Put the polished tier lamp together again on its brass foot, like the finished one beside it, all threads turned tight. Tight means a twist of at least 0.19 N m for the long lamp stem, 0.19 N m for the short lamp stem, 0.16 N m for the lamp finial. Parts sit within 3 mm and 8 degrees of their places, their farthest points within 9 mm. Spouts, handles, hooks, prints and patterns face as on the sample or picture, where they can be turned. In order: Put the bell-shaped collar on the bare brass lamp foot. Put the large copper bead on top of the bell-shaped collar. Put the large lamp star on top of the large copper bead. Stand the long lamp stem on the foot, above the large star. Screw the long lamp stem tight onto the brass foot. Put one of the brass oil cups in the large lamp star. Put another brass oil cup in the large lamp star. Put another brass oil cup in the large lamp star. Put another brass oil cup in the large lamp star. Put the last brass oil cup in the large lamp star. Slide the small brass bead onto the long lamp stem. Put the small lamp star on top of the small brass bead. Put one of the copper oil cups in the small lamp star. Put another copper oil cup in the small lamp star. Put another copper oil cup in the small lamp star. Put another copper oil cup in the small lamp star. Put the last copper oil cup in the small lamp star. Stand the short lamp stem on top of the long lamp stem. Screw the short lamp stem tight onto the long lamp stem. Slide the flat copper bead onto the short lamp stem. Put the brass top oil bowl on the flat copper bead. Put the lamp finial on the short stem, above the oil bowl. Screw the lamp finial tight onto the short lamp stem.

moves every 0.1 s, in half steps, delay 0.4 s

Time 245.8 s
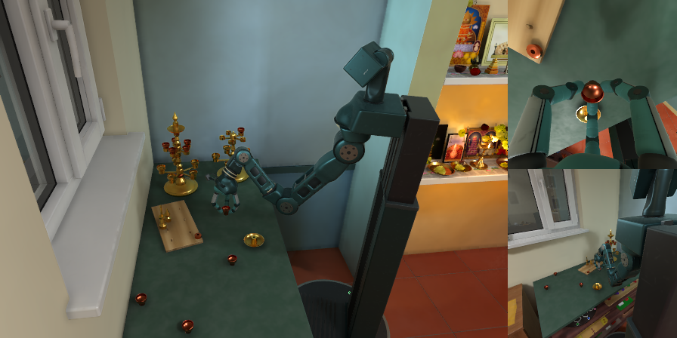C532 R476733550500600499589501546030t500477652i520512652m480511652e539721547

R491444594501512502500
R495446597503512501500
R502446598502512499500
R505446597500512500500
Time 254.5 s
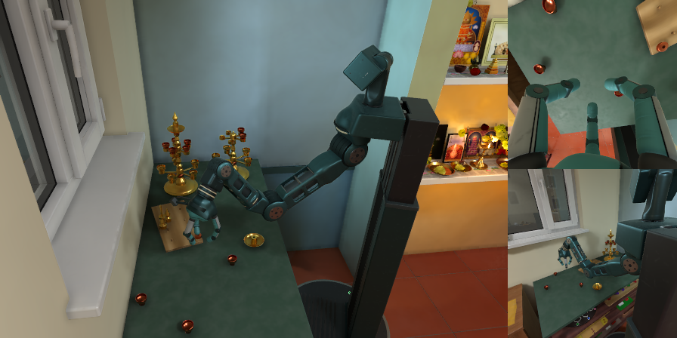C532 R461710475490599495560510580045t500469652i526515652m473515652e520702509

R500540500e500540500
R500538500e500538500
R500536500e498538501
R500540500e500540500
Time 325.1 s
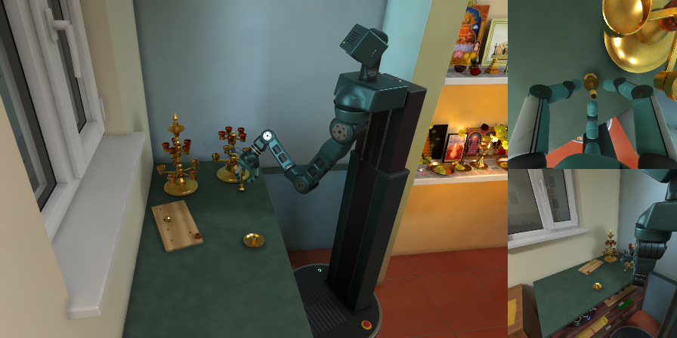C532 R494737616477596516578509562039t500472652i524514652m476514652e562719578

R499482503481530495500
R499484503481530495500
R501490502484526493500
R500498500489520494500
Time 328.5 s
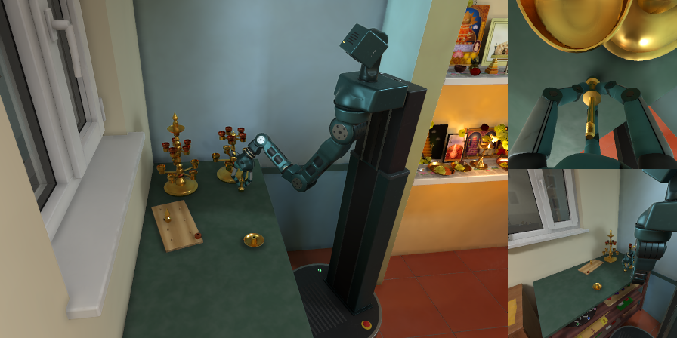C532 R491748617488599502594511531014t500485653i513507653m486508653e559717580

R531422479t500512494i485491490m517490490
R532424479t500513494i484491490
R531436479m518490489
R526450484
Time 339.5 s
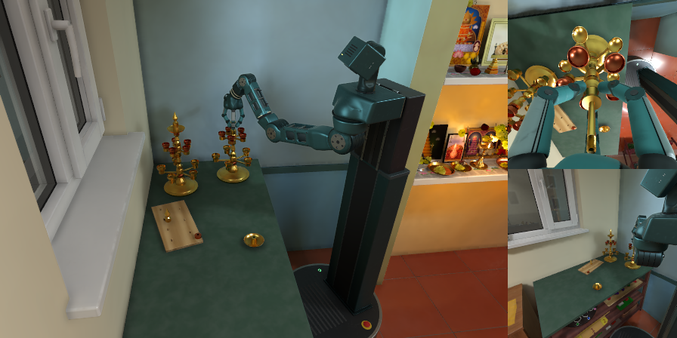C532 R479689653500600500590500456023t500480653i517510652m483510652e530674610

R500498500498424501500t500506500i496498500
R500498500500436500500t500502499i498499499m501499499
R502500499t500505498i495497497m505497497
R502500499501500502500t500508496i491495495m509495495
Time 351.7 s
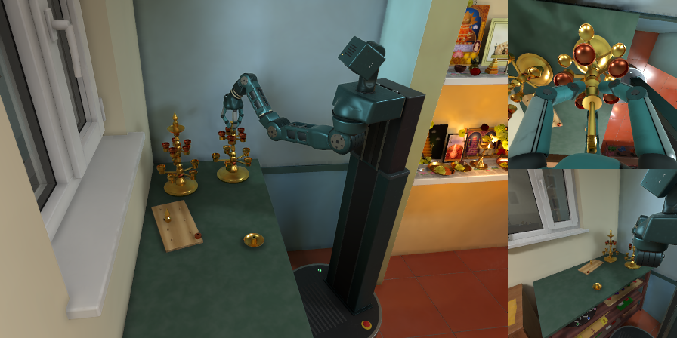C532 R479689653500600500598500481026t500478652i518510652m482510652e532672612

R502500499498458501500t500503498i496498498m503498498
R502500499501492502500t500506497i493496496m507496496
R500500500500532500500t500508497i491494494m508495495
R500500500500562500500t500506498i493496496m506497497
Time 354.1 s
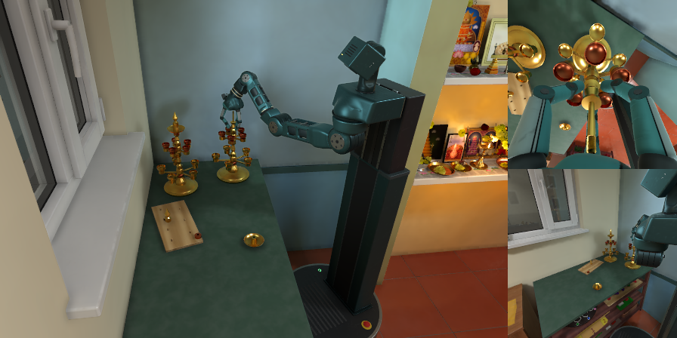C532 R479689653501600500599499516031t500477652i521512652m479512652e533669614

R501500502500502500500t500502499i498499499m503498499
R503500501500542500500t500505497i494496496m506496496
R503500501500570500500t500506496i493496495m507496495
R500500500500588500500t500509496i492495496m508495496
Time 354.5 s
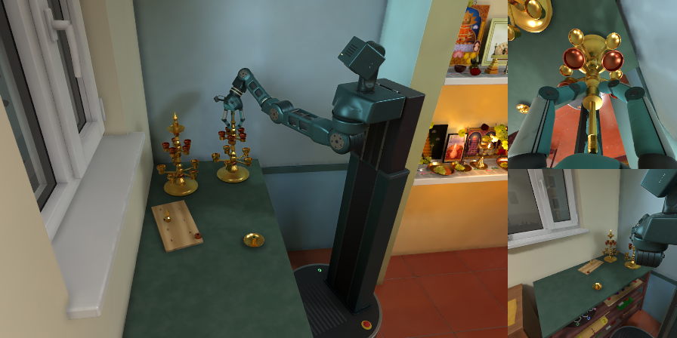C532 R479689653500600500579500561021t500481653i517510653m484509653e533655617

R500498500500598500500i492495496m509495496
R502498499500604500500t500504499i496498499m504497499
R502498499500606500500t500499500i501500500m500500499
R500498500500578500500t500499500i501501500m499501500
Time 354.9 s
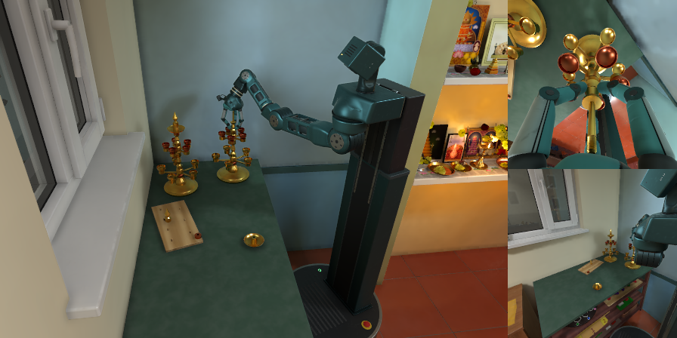C532 R479689653500600500595500532019t500482653i515509652m485509652e533662616

Rt500498500i502501500m499501500
R500500500502478499500t500498500i502501500m498501500
R502500499502430499500t500496500i503502500m497502500
R502500499500402500500
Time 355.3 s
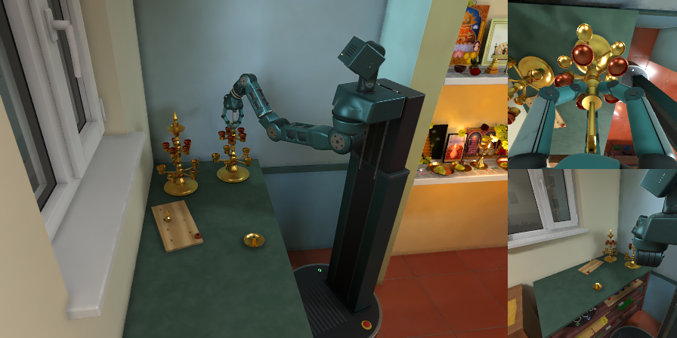C532 R479689653500600499592500460021t500481653i516509652m484509653e531673611

R501500502498394501500t500500499i500500501m500500499
R500500500498402501500t500506500i496498501m504497500
R500498500500418500500t500506500i496498500
R499498498500428500500t500505500i495497499
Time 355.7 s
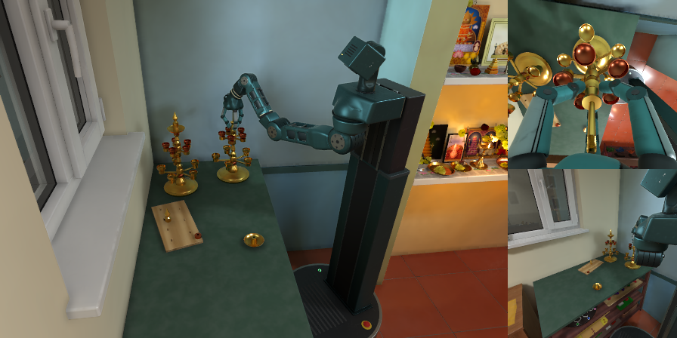C532 R479689653500600500599500483027t500478653i519511652m481511653e531673611

R500500500500448500500t500502499i498499499m501499499
R502500499t500505497i494496497m505497497
R502500499500514500500t500508496i490494495m509495495
R502498499500552500500t500507497i492495496m507496496
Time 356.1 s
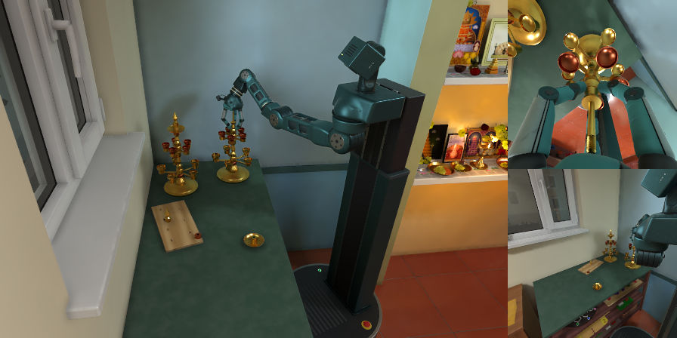C532 R479689653501600500588499548022t500481653i516509653m484509653e533661616

R502498499500576500500
R502498499500592500500
R502498499500600500500t500506498i494496497
R500498500500606500500t500502499i498499499m502499499
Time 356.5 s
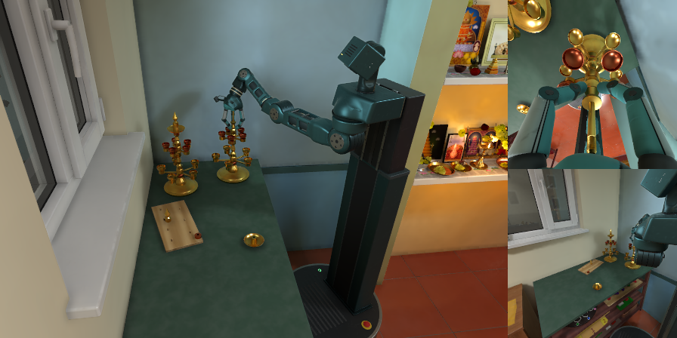C532 R479689653501600500584499554019t500482652i515509652m485509652e533655617

R500498500500602500500t500499500i501500500m499500500
R499498498503566501500i501501500
R500498500502518499500t500498500i502501500m499501500
R500500500500462500500t500498500i502501500m498501500
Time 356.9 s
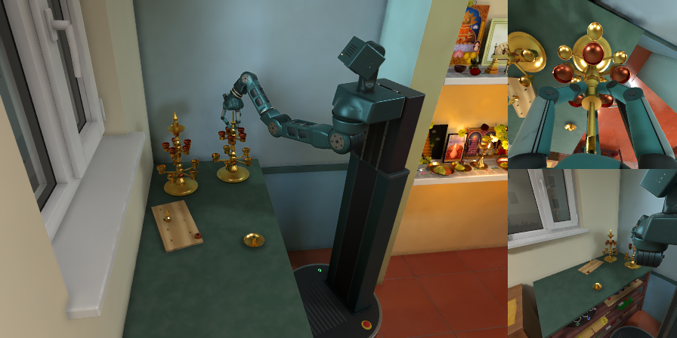C532 R479689653500600499599499490019t500481653i515509652m485509652e532670614

R502500499500418500500t500496500i503502500m497502500
R502500499500398500500i503502500
R500500500500394500500t500503500i498499500m501499501
R500500500498406501500t500506500i496498500m503498501
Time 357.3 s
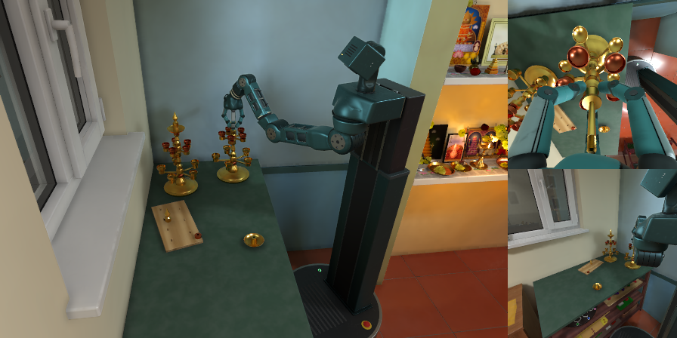C532 R479689653500600500590500457023t500479653i517510652m483510652e530674610

R500498500498422501500m504498500
R500498500500432500500t500501500i496498500m505497500
R500498500501456502500t500503498i497498498m504498498
R502500499501488502500t500507497i493496496m507496496
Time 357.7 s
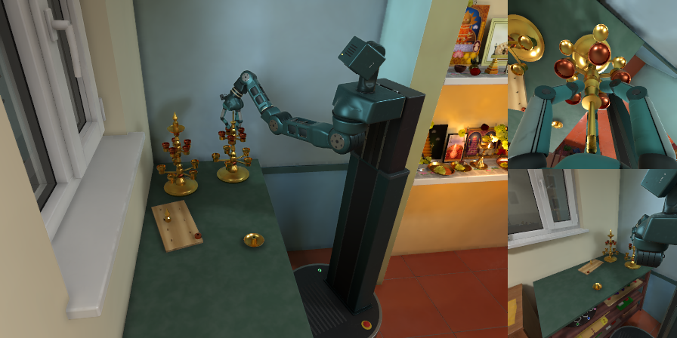C532 R479689653501600500596499527027t500478653i518511653m481511653e533667615

R500500500500528500500t500509496i491495495m509495495
R500500500499560498500
R500498500500580500500t500506497i494496497m506497497
R502498499500594500500
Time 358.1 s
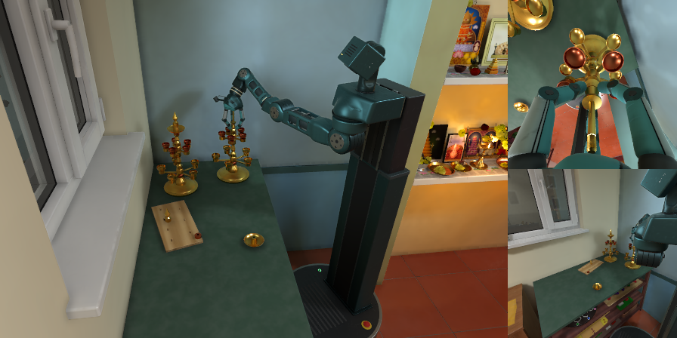C532 R479689653500600500579500562020t500481653i516509653m484509653e533653617

R502498499500602500500t500504498i496497498m504498498
R500498500502606499500t500501500i499499500m501499500
R500498500502594499500t500499500i501500500m499500500
R500498500500554500500t500499500i501501500
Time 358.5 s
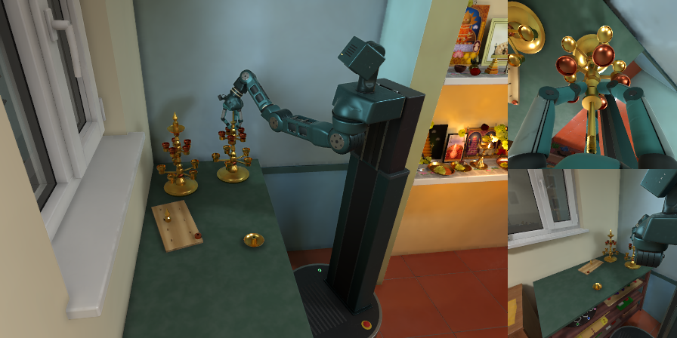C532 R479689653500600500598500522019t500481652i515509652m485509652e533664615

R500500500500514500500t500498500i502501500m499501500
Rt500498500i502501500m498501500
Rt500497500i503502500m497502500
Rm497502499
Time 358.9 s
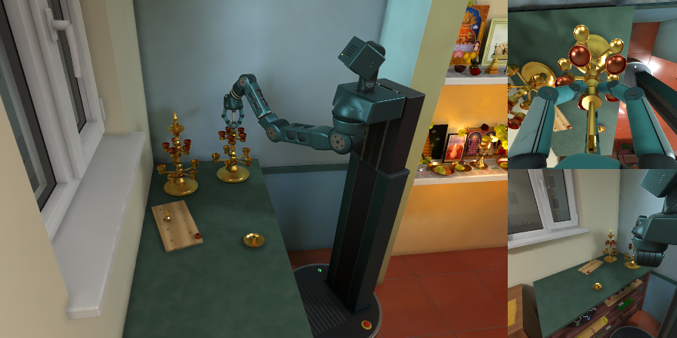C532 R479689653500600500589500455022t500480653i516509653m484510653e531674610

Rt500498500i502501500
R500500500500486500500i502501500m499501500
R500500500500448500500
R502500499500412500500
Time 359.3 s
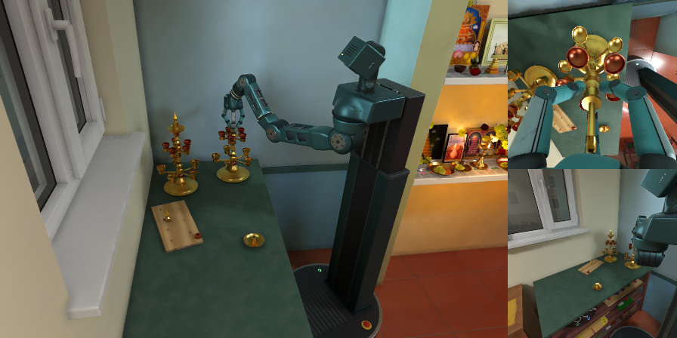C532 R479689653500600500589500454027t500477653i518511652m481511653e530674610

R503500501500396500500
R501500502498398501500t500505500i497498500m503498500
R500498500499412503500t500506500i496498500m504498500
R499498498499426503500i496498500m504498500
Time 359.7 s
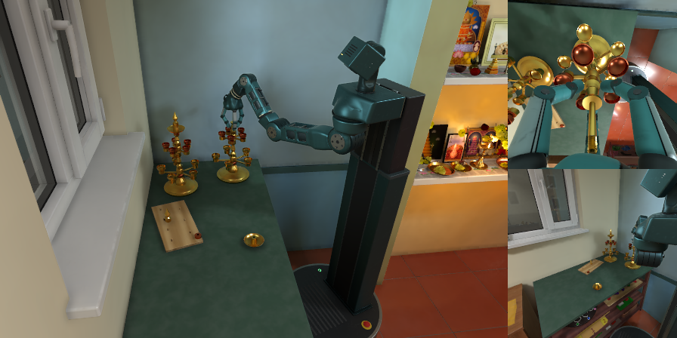C532 R479689653501600500597500477031t500476653i520512652m479512652e531673611

R500500500500438500500t500501500i496497500m504497500
R500498500500464500500i496497500m504497500
R502498499500498500500t500504498i497498498m503498498
R500500500500538500500t500508497i493496496m507496496
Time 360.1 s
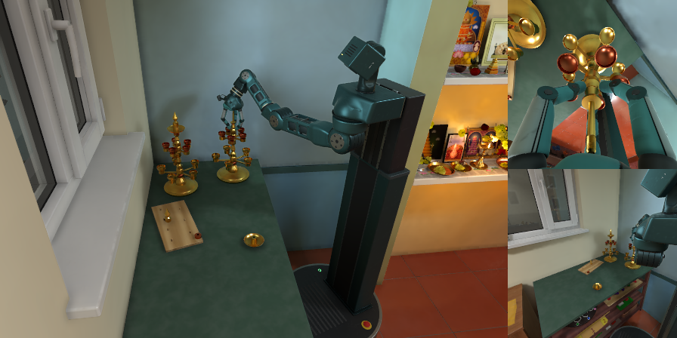C532 R479689653500600500590500543025t500480653i518510653m482510652e533662616

R500502500500568500500
R500500500500586500500t500508497i492496496m507496496
R502500499500598500500
R502500499502606499500t500504498i496498498m504498498
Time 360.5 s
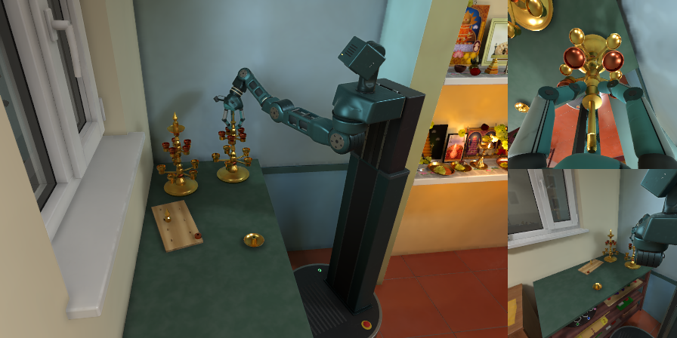C532 R479689653500600500581500558021t500481653i516509653m484509652e533653617

R500498500502608499500t500499500i500500501m500500501
R500498500500582500500i501501500m499501500
Rt500498500i502501500m499501500
R500500500500484500500t500498500m498501500
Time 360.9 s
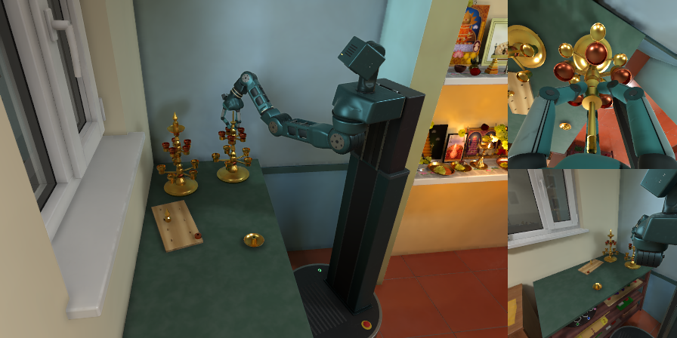C532 R479690653500600500600500498019t500482652i515509652m485509652e533669614

R500500500500434500500t500497500i503501500m498501500
R503500501500404500500t500496500i503502500m497502500
R503500501500394500500
R500500500500400500500t500506500i496498500m504498500
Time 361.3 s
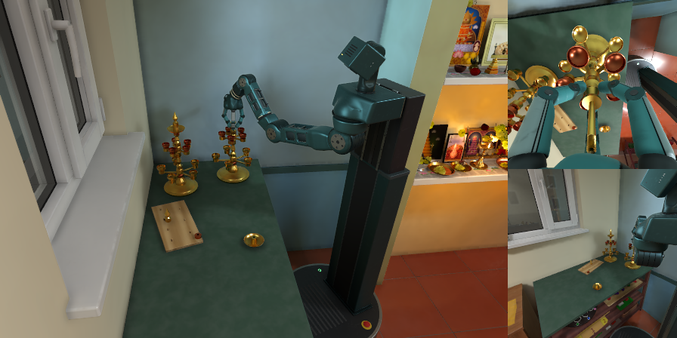C532 R479689653500600500589500455023t500480653i517510652m483510652e530674610

R500498500500416500500t500506500i496498500m504498500
R499498498499426503500t500506500
R500500500499446503500t500502499i498499500
Rt500504498i496498498m504498498
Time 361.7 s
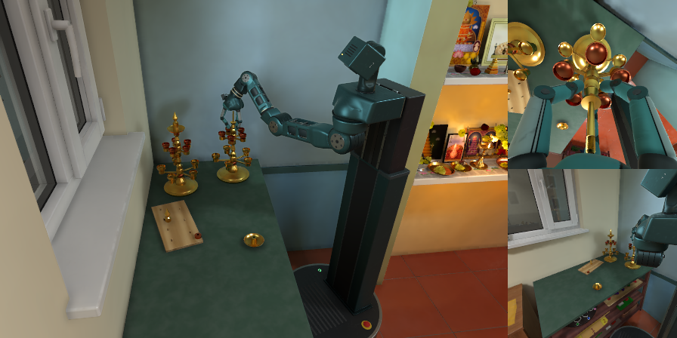C532 R479690653501600500598499519030t500476653i520511652m480511652e533668614

R502498499500512500500t500507497i492495496m508495496
R500500500499548498500i493496496
R500500500500572500500
R502498499502590499500t500507497
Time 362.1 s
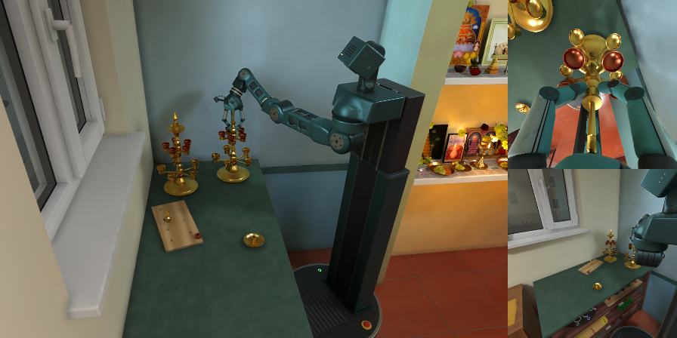C532 R479689653500600500579500561021t500481653i516509653m484509653e533654617

R502498499502600499500t500506497i494497497m506496497
R500498500500606500500t500503499i498499499m503499499
R500498500500604500500t500499500i501500500m499500500
R500498500500570500500t500499500
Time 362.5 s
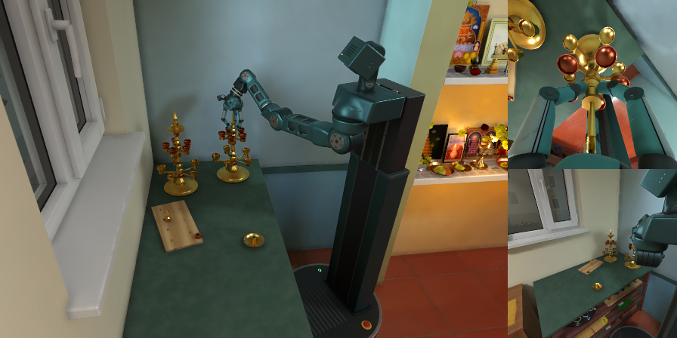C532 R479690653500600500596500529019t500482653i515509652m485509652e533663616

R500500500500524500500t500498500i502501500m499501500
R500500500502466499500t500498500i502501500m498501500
R500500500502422499500t500496500i504502500m497502500
R500500500500398500500i503501500
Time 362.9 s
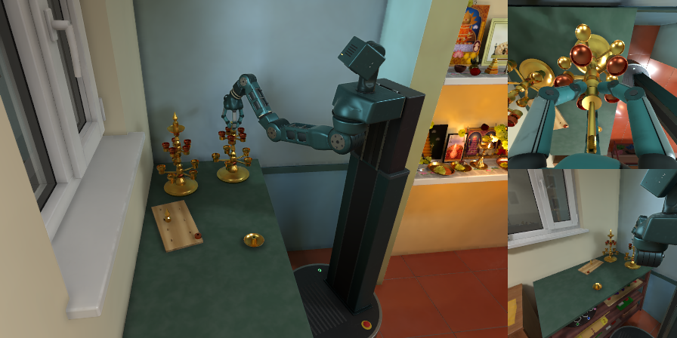C532 R479689653500600499590500457021t500480653i516509652m484509652e531673611

R502500499498394501500t500503499i499500500m501499500
R500498500498404501500t500506499i497498500m504498500
R500498500498418501500t500506500
R500500500500428500500t500499500i497498500m504498500
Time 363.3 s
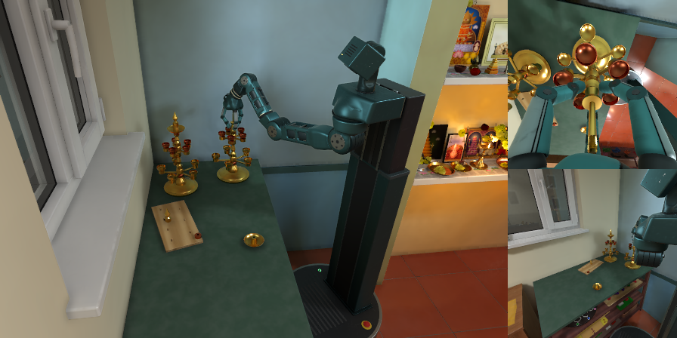C532 R479689653501600501599499487027t500477653i519511652m481511652e531672612

R502500499501456502500t500499500i497498501m501499500
R502500499501488502500t500501499i499499500
R501500502500528500500t500506499i496498498m505497498
R500500500499560498500t500507498i495497497m507496497
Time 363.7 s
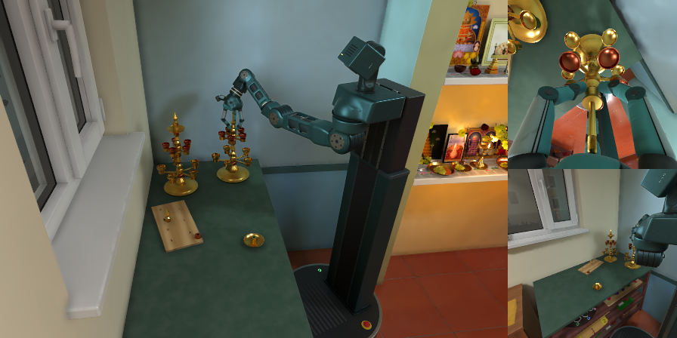C532 R479689653501600500586499551022t500481653i517510652m484510653e533660616

R500502500500580500500t500508497i493496496m508495496
R500500500500594500500i493496496m509495495
R500500500500604500500t500505498i495497498m506497497
R500500500500608500500t500501500i499500500m501499500
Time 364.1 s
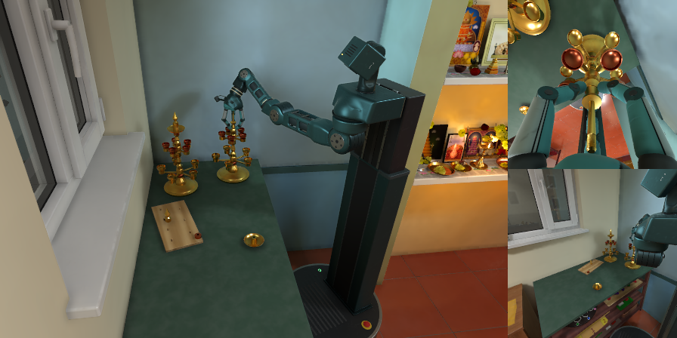C532 R479689653500600500586500550020t500481653i516509652m485509653e533656617

R500500500500594500500t500499500i501501500m499500500
R500500500502552499500t500498500i502501500m499501500
R500500500502514499500t500498500i502501500m498501500
Rt500497500i503501500m498501500
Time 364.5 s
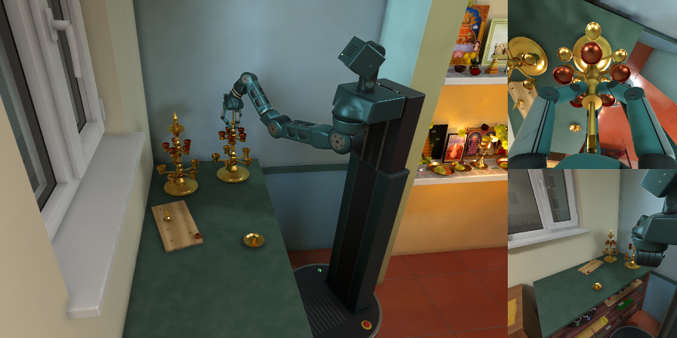C532 R479689653500600499599500484019t500481653i515509652m485509652e532670613

Rt500496500i503502500m495503500
Rm496502500
hold
R500500500500486500500
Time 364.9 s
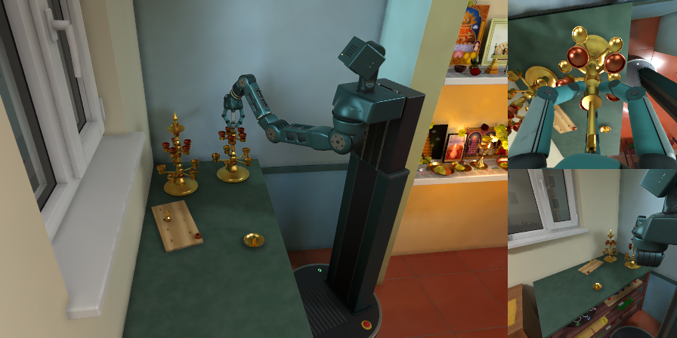C532 R479689653500600500588500453024t500479653i517510652m483510653e530674610

R500500500500448500500
R503500501500412500500
R503500501500396500500i501500500
R501500502498398501500t500505499i497498500m504498499
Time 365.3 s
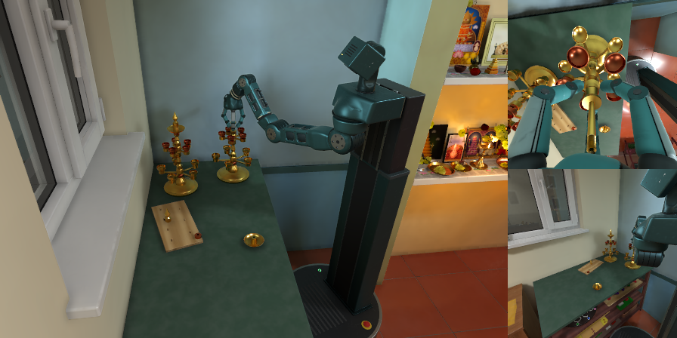C532 R479689653500600500589500454031t500476653i520512652m479512653e530674610

R500498500498410501500t500506499i496498500m505497499
R499498498498422501500t500506500m505497500
R500500500501438502500t500502500i496498500m504498500
R500500500501468502500t500499500i496498500m504498500
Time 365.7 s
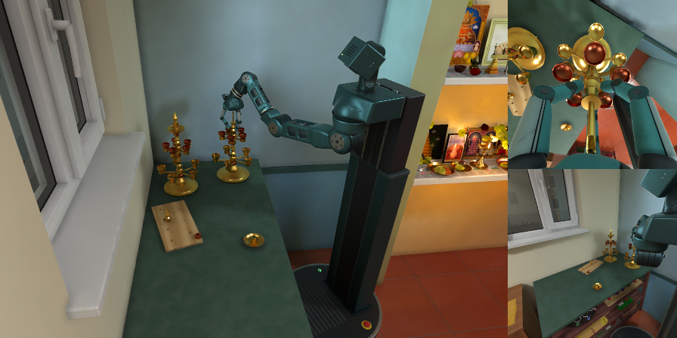C532 R479690653501600500599499514032t500476653i520512652m479512653e533669614

R500500500500502500500t500503499i497498499m503498499
R500500500500542500500t500507497i494496496m506496496
R500500500500570500500t500509497i491495495m509495495
R502500499500588500500i491495495m509495495
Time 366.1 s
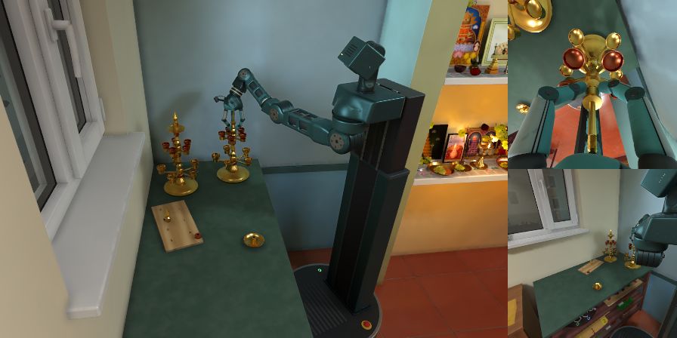C532 R479690653500600500579500561022t500480653i517510653m484509653e533655617

R502500499500598500500t500508497m509495495
R502500499500604500500t500503498i496498498m505497498
R500498500500606500500t500499500i501500500m499500500
R500498500500578500500t500499500
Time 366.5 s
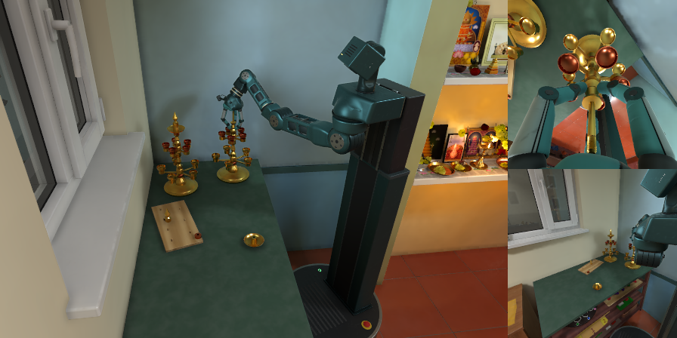C532 R479690653500600500595500531019t500482652i515509652m485509652e533662616

Rt500498500i502501500m498501500
R500500500501478497500t500498500i502501500m498501500
R500500500501430497500t500497500i503502500m497502500
R502500499500402500500t500497500
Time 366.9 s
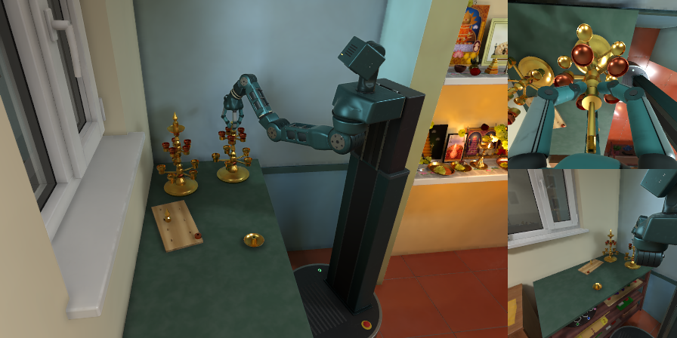C532 R479690653500600500592500460021t500481652i516509652m484509652e531674611

R502500499498392501500t500501500i501500500m501500500
R500500500498402501500t500505500i497498500m504498500
R500498500499416503500t500505500
R500498500501426502500t500505500m504498500
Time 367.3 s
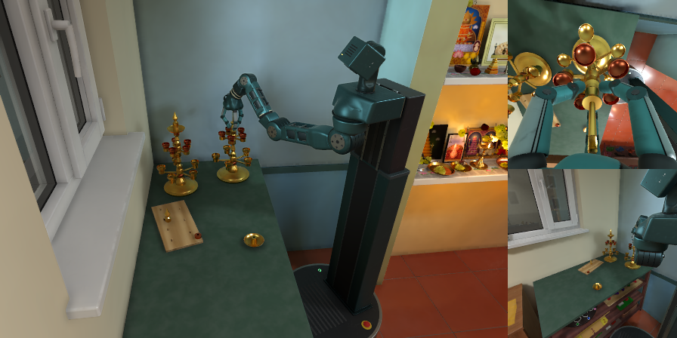C532 R479689653501600500599499483027t500478652i518511652m481511652e531673611

R500498500500448500500t500499500i496498500m504498500
R500498500500480500500t500503499i498499499m503498499
R500500500500520500500t500506497i494496497m507496496
R500500500500558500500t500510496i490494495m510494494
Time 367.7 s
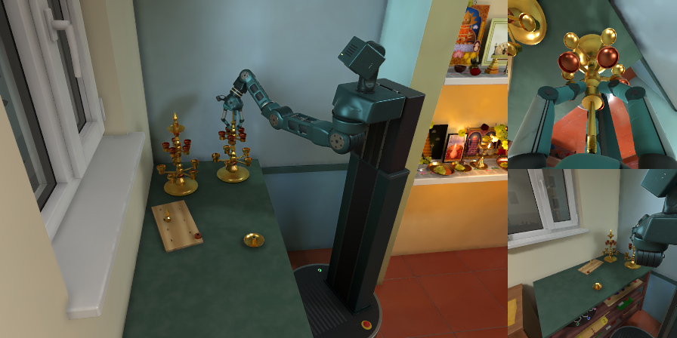C532 R479690653500600500587500549022t500481653i517510652m484509652e533661616

R500500500500582500500i490494495m510494494
R500500500500594500500t500509496
R500500500500602500500t500506497i494496496m507496496
R500498500500606500500t500502499i498499499m502499499
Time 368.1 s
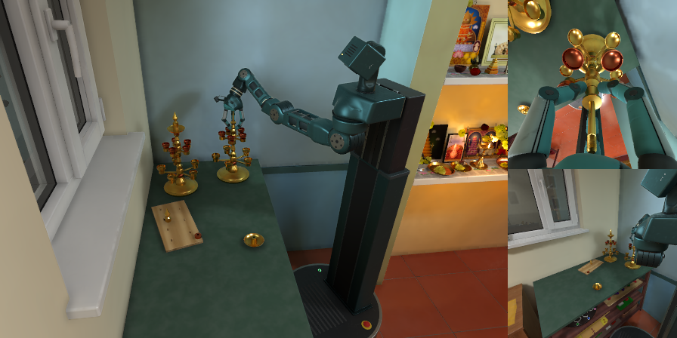C532 R479690653501600500585499553020t500481653i516509652m485509652e533655617

R500498500500598500500t500499500i501500500m499500500
R500498500502556499500t500498500i501501500m499501500
R500500500502506499500t500498500i502501500m499501500
R500500500500452500500t500497500i502501500m498501500
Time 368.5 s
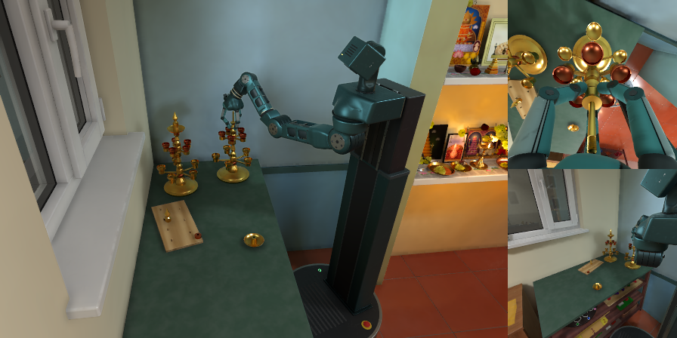C532 R479690653500600499599500486019t500482652i515509652m485509652e532670613

R503500501500414500500t500496500i503502500m497502500
R503500501500396500500
R500500500500396500500t500504500i498499501m503498500
R499498498498408501500
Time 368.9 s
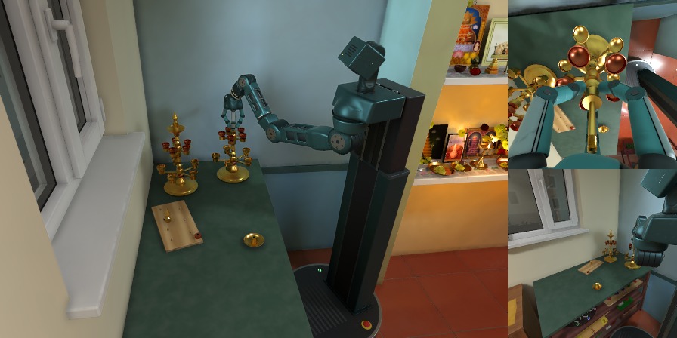C532 R479690653500600500591500459024t500479653i517510652m483510652e530674610

R499498498498422501500t500505500i496498500
R500500500500436500500t500503500
R501500502501464502500t500503498i495497497m504498497
R502500499501498502500t500506497i492495496m509495496
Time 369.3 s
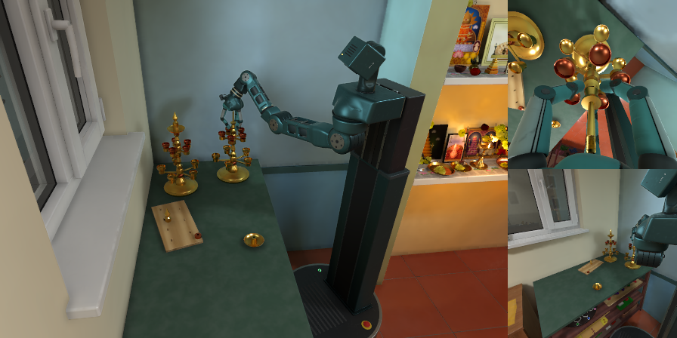C532 R479690653501600500596499529026t500478653i519511653m482510653e533666615

R501500502500540500500t500508496i489494494m511494494
R500500500500570500500
R500500500500590500500i491495495
R500498500500600500500i492495496m509495495
